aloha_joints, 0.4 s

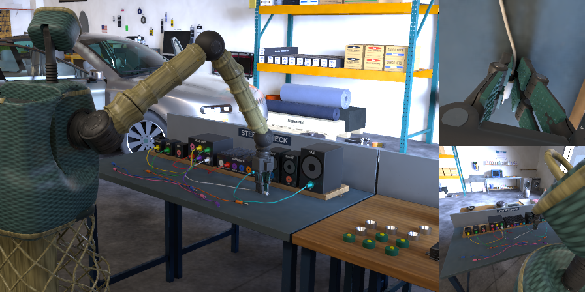R joints 134 24 -16 98 -9 -32 95, 693 -554 18, -1 0 -100, 90 -44 0, 11. Torso joints 669. Camera -1292 -1556 711, 83 51 -22, 53 -85 1
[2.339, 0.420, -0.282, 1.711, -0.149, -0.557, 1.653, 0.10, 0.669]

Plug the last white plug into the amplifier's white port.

[2.391, 0.412, -0.276, 1.734, -0.183, -0.587, 1.602, 0.00, 0.669]
